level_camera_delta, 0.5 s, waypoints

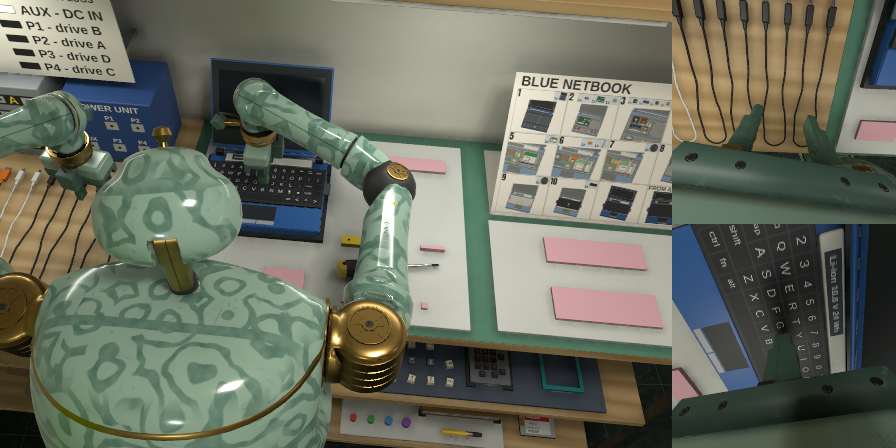R -122 941 821, 0 100 0, 9 0 100, 0. L -421 871 704, 1 100 6, 97 1 -26, 52. Base. Camera 1842, 3 80 60, 100 -3 0

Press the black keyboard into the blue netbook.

R500507501 L500500500 B500500500
